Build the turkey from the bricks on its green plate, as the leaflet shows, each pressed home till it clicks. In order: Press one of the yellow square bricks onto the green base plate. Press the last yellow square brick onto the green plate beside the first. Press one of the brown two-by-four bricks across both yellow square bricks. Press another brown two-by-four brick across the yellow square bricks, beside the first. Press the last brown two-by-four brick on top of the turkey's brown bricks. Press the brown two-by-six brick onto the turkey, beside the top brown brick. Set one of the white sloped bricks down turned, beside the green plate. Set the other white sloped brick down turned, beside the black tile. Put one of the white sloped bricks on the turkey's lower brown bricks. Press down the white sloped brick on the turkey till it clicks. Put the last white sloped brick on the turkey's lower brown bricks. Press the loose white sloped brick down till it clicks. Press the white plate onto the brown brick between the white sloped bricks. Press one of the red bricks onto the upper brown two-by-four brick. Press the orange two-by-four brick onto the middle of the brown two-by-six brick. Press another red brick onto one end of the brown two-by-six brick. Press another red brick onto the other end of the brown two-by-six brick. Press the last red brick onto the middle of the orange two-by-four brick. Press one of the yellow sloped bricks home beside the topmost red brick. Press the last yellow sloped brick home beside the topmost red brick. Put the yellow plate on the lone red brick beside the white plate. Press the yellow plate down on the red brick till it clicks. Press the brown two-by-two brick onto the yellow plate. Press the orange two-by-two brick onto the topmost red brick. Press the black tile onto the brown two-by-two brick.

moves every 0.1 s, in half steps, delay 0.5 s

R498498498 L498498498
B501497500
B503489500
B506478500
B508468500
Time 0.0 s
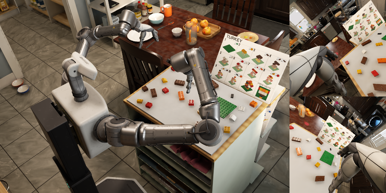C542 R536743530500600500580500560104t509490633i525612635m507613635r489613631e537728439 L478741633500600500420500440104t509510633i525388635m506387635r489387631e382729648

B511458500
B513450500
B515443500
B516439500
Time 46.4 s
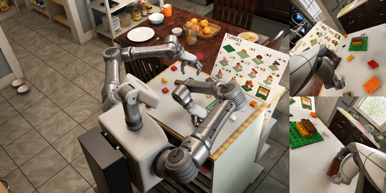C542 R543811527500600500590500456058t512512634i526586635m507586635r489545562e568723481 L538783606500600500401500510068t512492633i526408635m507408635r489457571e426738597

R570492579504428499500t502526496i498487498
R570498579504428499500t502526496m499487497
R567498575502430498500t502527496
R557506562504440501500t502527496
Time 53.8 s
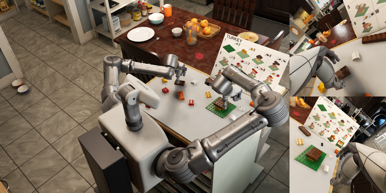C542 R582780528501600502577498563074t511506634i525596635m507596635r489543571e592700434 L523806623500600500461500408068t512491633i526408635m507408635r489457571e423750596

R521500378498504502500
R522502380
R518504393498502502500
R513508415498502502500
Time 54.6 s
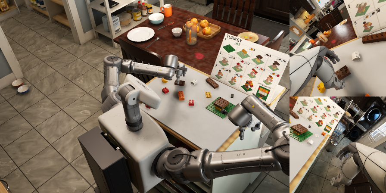C542 R591780477501600501580499561074t511506634i525596635m507596635r489543571e591699381 L523806623500600500461500408068t512491633i526408635m507408635r489457571e423750596

hold
R498498498
hold
hold
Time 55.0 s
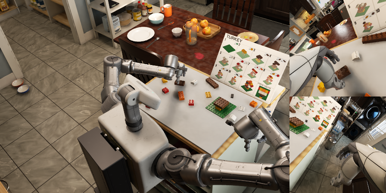C542 R593782464500600501580500560074t511506634i525596635m507596635r489543571e587702368 L523806623500600500462500408068t512491633i526408635m507408635r489457571e423750596

L498498500
hold
L498498500
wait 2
L498510498t500497500i500502500m500502500
L498520500t501493501i500506500m500505500
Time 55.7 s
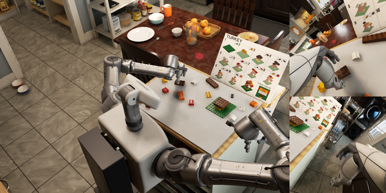C542 R593783464500600500580500560074t511506634i525596635m507596635r489543571e587702367 L523806623500600500461500408068t512491633i526408635m507408635r489457571e423750596

L498526500t502490501i500509500m500508500
L498526498t502489500i500510500m500510500
L498520498t502490500i500510500m500511500
L498512498t502490500i500511500m500511500
Lt501491500i500511500m500511500
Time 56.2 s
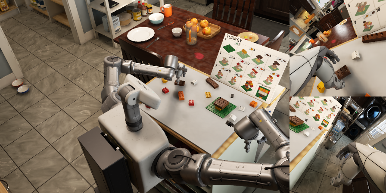C542 R593783464500600500580500560074t511506634i525596635m507596635r489543571e587702367 L523808623500600500461500408065t512490634i526409635m507409635r489457571e423751596

Lt501491500i500505500m500505500
Lt500502500m500505500
Lt501491497i499505498m500505498r500500499
Lt502479494i498511497m500510496r500500497
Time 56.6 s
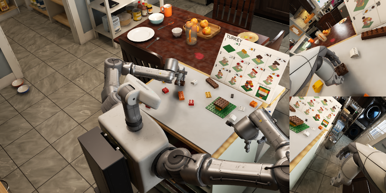C542 R593783464500600500580500560074t511506634i525596635m507596635r489543571e587702367 L523813623500600500461500408040t514477634i526422635m507421635r489457571e423754596

Lt503468489i498515496m500513494
Lt503470490i498514496r500500497
Lt503469489i498516495m499515494r500500497
Lt503470489r500500497
Lt503470489r500500497
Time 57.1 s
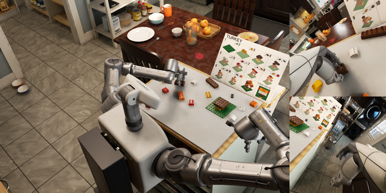C542 R593783464500600500580500560074t511506634i525596635m507596635r489543571e587702367 L523813623500600500461500408029t515473634i526428635m507429636r489457571e423754595

L500496498t503470489r500499497
L501484496t503470489r500499497
L504466493500502500500t503470489r500499497
L517440477500504500500t503470489r500499498
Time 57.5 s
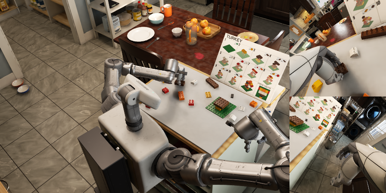C542 R593783464500600500580500560074t511506634i525596635m507596635r489543571e587702367 L523813623500600500461500408026t515471634i526429635m507429635r489457567e423754595

L535422458500508500500t503471490
L554432435500514500500t503471490r500498499
L570456418500518500500t502471490m499514494e564494505
L577478410500518500500t502471490i498515495
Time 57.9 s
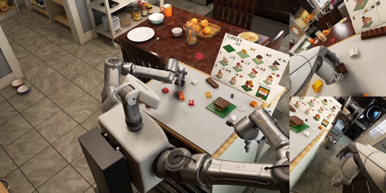C542 R593783464500600500580500560074t511506634i525596635m507596635r489543571e587702367 L523812623500600500462500408026t515471634i526429635m507429635r489456563e423754596

L578492408500518500500t502471490
L578498408498520500500t502471490
L576498409498520498500t502471490
L576498407500520498500t502471490e587518483
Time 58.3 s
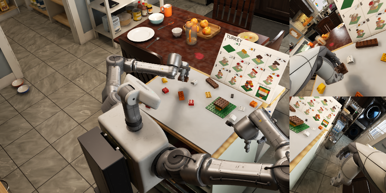C542 R593783464500600500580500560074t511506634i525596635m507596635r489543571e587702368 L530799615500600500456500410026t515471634i526429635m507429635r489455561e429750597

L576498407500520498500t502471490e588514479
L576498409500520498500t502471490e589508475
L570500416498518498500t502471490
L557506430498514498500t502471490
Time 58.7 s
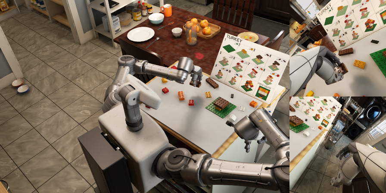C542 R594783464500600500580500560074t511506634i525596635m507596635r489543571e587702368 L548796595500600500444500417026t515471634i526429635m506429635r489453560e446753596

L541514449500512498500t502471490
L522516470t502471490
L509514487t502471490
L498508498t502471490
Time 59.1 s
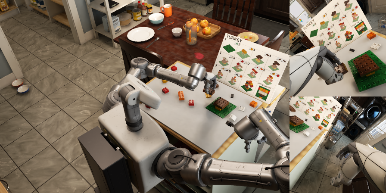C542 R594783464500600500580500560074t511506634i525596635m507596635r489543571e587702368 L565796575501600500432501427026t515471634i526429635m506429635r489453560e464756592

L496502501t502471490
Lt502471490
Lt502471490
Lt502471490
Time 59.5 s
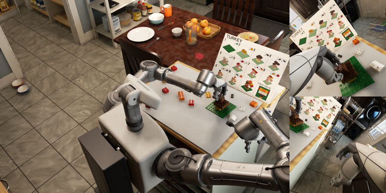C542 R594783464500600500580500560074t511506634i525596635m507596635r489543571e587702367 L575799564501600500426501433026t515471634i526429635m506429635r489453560e475759587

Lt502471490
Lt501471490
Lt501471490
Lt501471490
Lt501471490
Lt501471490
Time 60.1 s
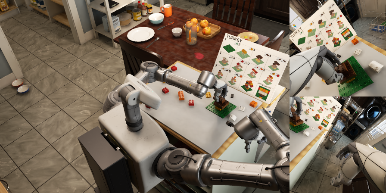C542 R594783464500600500580500560074t511506634i525596635m507596635r489543571e587702367 L575800563502600500426501433026t515471634i526429635m506429635r489453560e475760587

R498498500 Lt501471490
Lt501471490
L496498501t501471490
Lt501471490
Lt501471490
L498498500t501471490
Lt501471490
Lt501471490
L500500498500502502500t501471490
L500502498t501471490
L500502500t501471490
L498502502t501471490
L498502500t501471490
L498502500t500471490
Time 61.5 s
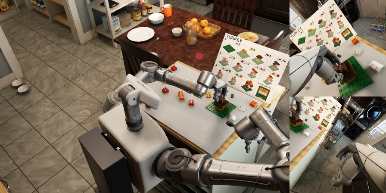C542 R594783464500600500580500560074t511506634i525596635m507596635r489543571e587702367 L575800564502600500426501433026t515471634i526429635m506429635r489453560e475760587

Lt500471489
Lt500471489
Lt500471489
Lt500470489
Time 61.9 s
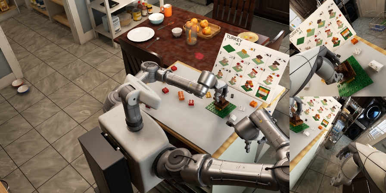C542 R594783464500600500580500560074t511506634i525596635m507596635r489543571e587702367 L576801563501600500426500433026t515471634i526429635m506429635r489453560e476760587

L496500499t500470489
Lt500470489m500515494
Lt500470490
Lt500470489
L498502500t500470489
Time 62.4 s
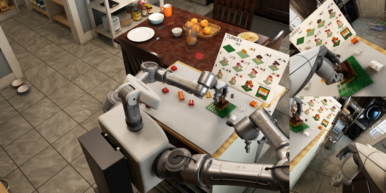C542 R594783464500600500580500560074t511506634i525596635m507596635r489543571e587702367 L576801563501600500426501433026t515471634i526429635m506429635r489453560e476760587

L498504500t500470489
L498506500t500470489
L498510500t500470489
L498512500t500470489
L498514500t500470490
L498516500t500470490
L498518500t500470490
L498520500t500470490
L498520500t500470490m499514495
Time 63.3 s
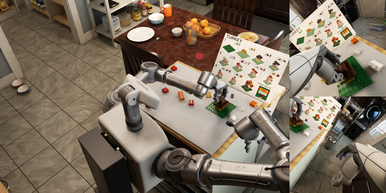C542 R594783464500600500580500560074t511506634i525596635m507596635r489543571e587702367 L576802563501600500426501433026t515471634i526429635m507429635r489453560e476761587

L496518499t503469489i498515495
Lt503469489
Lt503470489
Lt503470489
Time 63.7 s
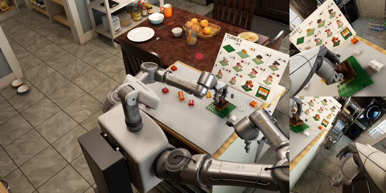C542 R593783464500600500580500560074t511506634i525596635m507596635r489543571e587702368 L576802563501600500426501433025t515471634i526430635m507429635r489453560e476761586

Lt503470489
Lt503470490
Lt503470490
Lt503470490
Lt503470490
L498516500t501484496i499508498m499507497
L498510500t500499500i500501500m500501500
L498504500t500501500i500499500m500499500
L498502500
L496496499i500499500m500499500
L496490499t500500499i500499500m500499500
L498476500t499504500i500495500m500495500
L498458500t499508500i500491500m500490500r500502505e507470504
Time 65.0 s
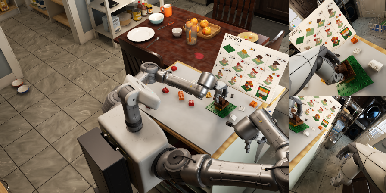C542 R594783464500600500580500560074t511506634i525596635m507596635r489543571e587702368 L576802563501600500426501433026t515472634i526430635m507429634r489453560e476761586

L497454514502490500500t498510500i500488500m500489500r500503507e507470504
L495466534500474500500t498510500i500488500m500489500r500503507e508482500
L494480560500456500500t498509500i500489500m500490500r500501506
L493494586500438500500t498510500i500489500m500489500
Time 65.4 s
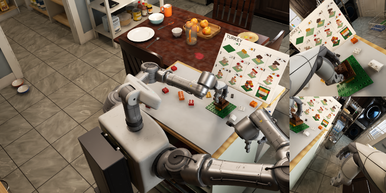C542 R594783464500600500580500560074t511506634i525596635m507596635r489543571e587702367 L576802563501600500426500433030t515474634i526428635m507427635r489453560e476761587

L492508602500428500500t498510500i500489500m500489500
L492520609500424500500t498511500i500489500m500489500r500500501
L492530609502422500500t498511500i500490500m500489500e539508477
L490540608502420500500t498511500i499493501m500489500
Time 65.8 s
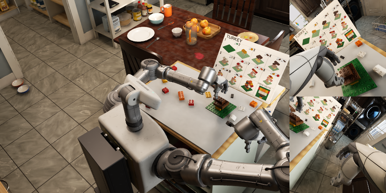C542 R594783464500600500580500560074t511506634i525596635m507596635r489543571e587702367 L575794567501600500432501427053t513484633i526415635m507415635r489457567e477756587

L489540604502424500500t499510499i500492500m500490500
L491538594502432502500
L493526574504446501500i500496499
L493514544504466501500
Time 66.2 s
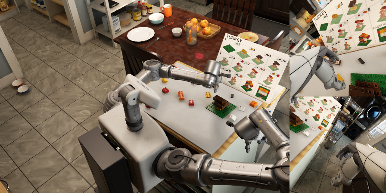C542 R594783464500600500580500560074t511506634i525596635m507596635r489543571e587702367 L574795588501600499476499403080t511497634i526401635m507401635r489457571e481757585

L494504519504484499500
L494500507
hold
hold
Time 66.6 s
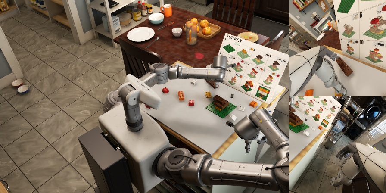C542 R594783464500600500580500560074t511506634i525596635m507596635r489543571e587702367 L573804610500600498531498405104t509509633i526390635m507388635r489457571e491759578

hold
hold
hold
hold
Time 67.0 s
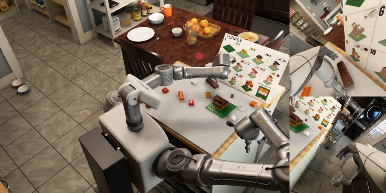C542 R594783464500600500580500560074t511506634i525596635m507596635r489543571e587702367 L572806616500600500546499411104t509510633i525388635m507388635r489457571e496759575

L498510498
L500520498500500502500
L500526500
L498526498
L496520499
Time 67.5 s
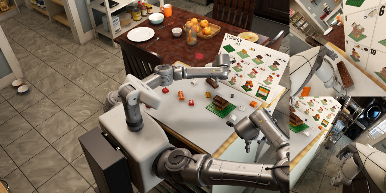C542 R594783464500600500580500560074t511506634i525596635m507596635r489543571e587702367 L573806616500600500545500411104t509510633i525388635m507388635r489457571e496759575

L496512499
L496506499
L496504499
hold
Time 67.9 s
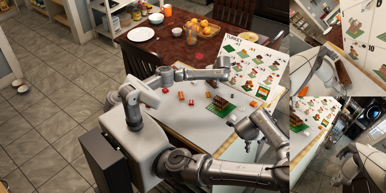C542 R594783464500600500580500560074t511506634i525596635m507596635r489543571e587702367 L573811616499600500545500411104t509510633i525388635m507388635r489457571e497761573

hold
hold
Lt501493501i500505500m500504500
Lt501491501i500509500m500508500
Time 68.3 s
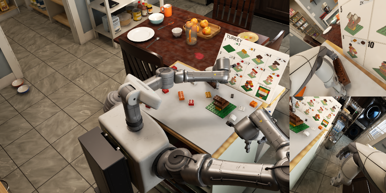C542 R594783464500600500580500560074t511506634i525596635m507596635r489543571e587702367 L573813616499600500546500411104t509510633i525388635m507388635r489457571e497762573

Li500506500m500510500
Lm500505500
Lt500493501i500505501
Lt501480502i500511502m500508501r500499498
Lt501468501i499517502m499514500r500500497
Lt502464499i499519501m499517499r500500497
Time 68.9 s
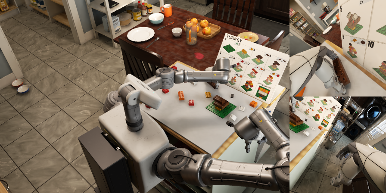C542 R594783464500600500580500560074t511506634i525596635m507596635r489543571e587702367 L573814616499600500545500411096t510505634i525394635m507392635r489457571e497763573

Lt501465499r500500497
Lt501465499r500500497
Lt501465499r500500497
Lt501465499r500499497
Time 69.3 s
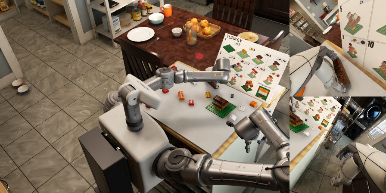C542 R594783464500600500580500560074t511506634i525596635m507596635r489543571e587702367 L573814616499600500545500411092t510504633i526395635m507395635r489457571e497763573

Lt501465499r500499497
L496492499t501465499r500499497
L496484497t501465499r500499497e504486501
L499466485500508500500t501465499
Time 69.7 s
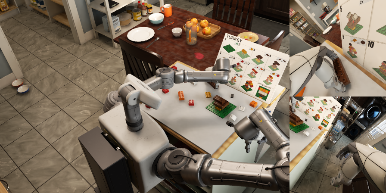C542 R594783464500600500580500560074t511506634i525596635m507596635r489543571e587702367 L573814616499600500545500411089t510502634i526396635m507396635r489456567e497763573

L500444467500520500500t501465499r500499499
L506428438500538500500t501465499r500499499
L512424409498556500500t501465499
L515434385498570500500t501465499e472478525
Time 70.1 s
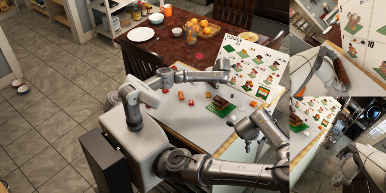C542 R594783464500600500580500560074t511506634i525596635m507596635r489543571e587702367 L573813616499600500545500411089t510502634i526396635m507396635r489455563e497762573

L517454375498576500500t501465499e476482520
L518474373498578502500t501465499i498519501e485490511
L518488373498580502500t501465499e491500506
L517496377498578500500t501465499e498504502
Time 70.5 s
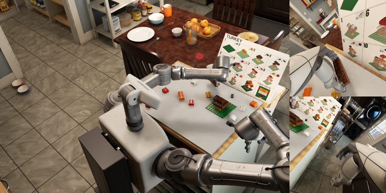C542 R594783464500600500580500560074t511506634i525596635m507596635r489543571e587702367 L574805611500600501536501407089t510502634i526396635m507396635r489454561e492758578

L515500385498572500500t501465499m500516499e502502498
L511508406498558500500t501465499
L506518438498538500500t501465499
L502530468498520500500t501465499
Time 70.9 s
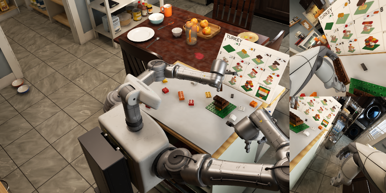C542 R594783464500600500580500560074t511506634i525596635m507596635r489543571e587702367 L578792583500600501477501403089t510502634i526396635m507396635r489454560e487755582

L500536488t501465499
L498532498498502500500t501465499
L498518500t501465499
L496508499t501465499
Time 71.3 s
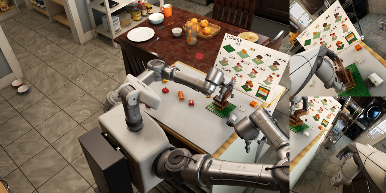C542 R594783464500600500580500560074t511506634i525596635m507596635r489543571e587702367 L582793559500600502432502426089t510502634i526396635m507396635r489454560e486755582

Lt501465499
Lt501465499
Lt501465499
Lt500465499
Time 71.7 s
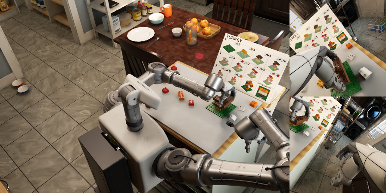C542 R594783464500600500580500560074t511506634i525596635m507596635r489543571e587702367 L583799555500600501426501433089t510502634i526396635m507396635r489454560e486760582

Lt500465499
Lt500465499
Lt500465499
Lt500465499
Lt500465499
Lt500465499
Lt500465499
L495500503500502500500t500466499
L493502505t500466499
Lt500465499
L495500503t500465499
L496500501t500465499
Lt500466499
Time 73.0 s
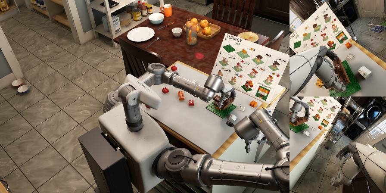C542 R594783464500600500580500560074t511506634i525596635m507596635r489543571e587702367 L583801555500600501426501433089t510502634i526396635m507396635r489454560e485760582

L498502500t500466499
Lt500466499
Lt500465499i499518501
Lt500465499
